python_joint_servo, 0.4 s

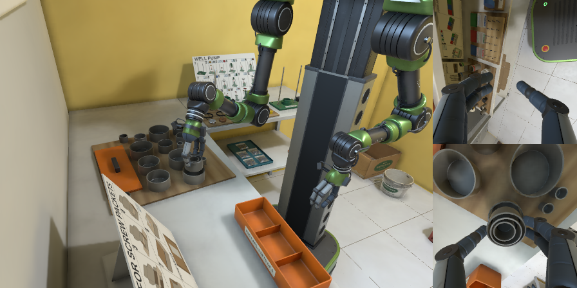R joints 1 0 124 15 -87 161, 487 -197 901, 0 0 -100, -92 -39 0, 57, tips 0 -36 145, 12 37 147, -12 39 147. L joints -15 -45 135 0 -103 1, 218 183 779, 44 -12 -89, -86 22 -46, 40, tips 0 29 145, 12 -28 147, -12 -28 147. Torso joints 597. Base. Camera 1026 439 1450, -62 -60 -51, -71 70 4
right.servo_j([0.010, 0.000, 2.168, 0.258, -1.516, 2.805])
right.gripper.move(0.057)
right.move_thumb(0.000, -0.036, 0.145)
right.move_index(0.012, 0.037, 0.147)
right.move_middle(-0.012, 0.039, 0.147)
left.servo_j([-0.269, -0.787, 2.359, 0.004, -1.797, 0.015])
left.gripper.move(0.040)
left.move_thumb(0.000, 0.029, 0.145)
left.move_index(0.012, -0.028, 0.147)
left.move_middle(-0.012, -0.028, 0.147)
torso.move(0.597)
base.move(0.000, 0.000, 0.000)

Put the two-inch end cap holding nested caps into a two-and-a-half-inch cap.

right.servo_j([0.012, -0.016, 2.152, 0.261, -1.484, 2.795])
right.gripper.move(0.042)
right.move_thumb(0.000, -0.010, 0.138)
right.move_index(0.012, 0.014, 0.142)
right.move_middle(-0.012, 0.015, 0.142)
left.gripper.move(0.039)
